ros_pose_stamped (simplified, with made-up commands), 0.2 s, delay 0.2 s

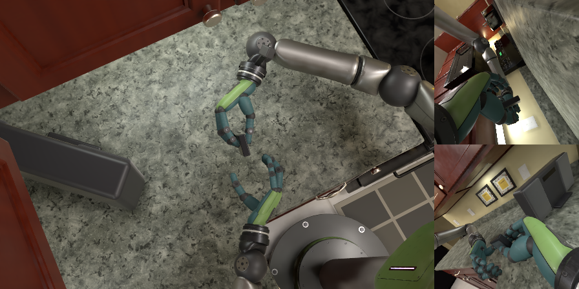R 531 98 1099, -85 44 -27, 44 89 7, 10, tips 16 33 124, 21 59 125, 4 57 126, -13 57 121, -28 54 110. L 474 120 1043, 96 -26 -9, 26 96 -5, 70, tips 15 -5 125, 21 -89 125, 4 -89 125, -12 -90 122, -28 -92 108. Camera 363 323 2127, 19 -17 -97, -68 -74 0
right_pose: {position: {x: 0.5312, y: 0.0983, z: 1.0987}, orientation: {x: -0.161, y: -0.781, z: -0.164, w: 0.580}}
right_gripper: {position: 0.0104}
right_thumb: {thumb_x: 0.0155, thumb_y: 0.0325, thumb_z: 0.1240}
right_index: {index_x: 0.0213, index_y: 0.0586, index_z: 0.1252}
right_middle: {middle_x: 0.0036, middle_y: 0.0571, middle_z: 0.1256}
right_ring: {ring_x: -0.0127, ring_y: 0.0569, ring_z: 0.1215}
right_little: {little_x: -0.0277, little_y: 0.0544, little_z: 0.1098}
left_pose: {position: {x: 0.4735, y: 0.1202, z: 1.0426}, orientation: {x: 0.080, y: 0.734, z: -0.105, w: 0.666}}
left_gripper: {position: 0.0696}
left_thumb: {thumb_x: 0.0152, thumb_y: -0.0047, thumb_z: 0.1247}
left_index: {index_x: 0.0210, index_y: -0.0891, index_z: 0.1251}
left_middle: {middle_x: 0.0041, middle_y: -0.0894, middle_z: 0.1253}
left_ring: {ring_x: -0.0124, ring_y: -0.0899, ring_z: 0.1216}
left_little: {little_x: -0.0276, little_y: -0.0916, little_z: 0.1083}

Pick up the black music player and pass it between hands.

right_pose: {position: {x: 0.5313, y: 0.0978, z: 1.0987}, orientation: {x: -0.162, y: -0.780, z: -0.165, w: 0.581}}
right_gripper: {position: 0.0000}
right_thumb: {thumb_x: 0.0149, thumb_y: 0.0536, thumb_z: 0.1161}
right_index: {index_x: 0.0205, index_y: 0.0463, index_z: 0.1205}
right_middle: {middle_x: 0.0039, middle_y: 0.0498, middle_z: 0.1225}
right_ring: {ring_x: -0.0117, ring_y: 0.0549, ring_z: 0.1205}
right_little: {little_x: -0.0274, little_y: 0.0538, little_z: 0.1096}
left_pose: {position: {x: 0.4755, y: 0.1190, z: 1.0454}, orientation: {x: 0.083, y: 0.733, z: -0.103, w: 0.668}}
left_gripper: {position: 0.0646}
left_thumb: {thumb_x: 0.0152, thumb_y: -0.0077, thumb_z: 0.1247}
left_index: {index_x: 0.0210, index_y: -0.0831, index_z: 0.1251}
left_middle: {middle_x: 0.0041, middle_y: -0.0844, middle_z: 0.1253}
left_ring: {ring_x: -0.0124, ring_y: -0.0849, ring_z: 0.1216}
left_little: {little_x: -0.0276, little_y: -0.0856, little_z: 0.1093}
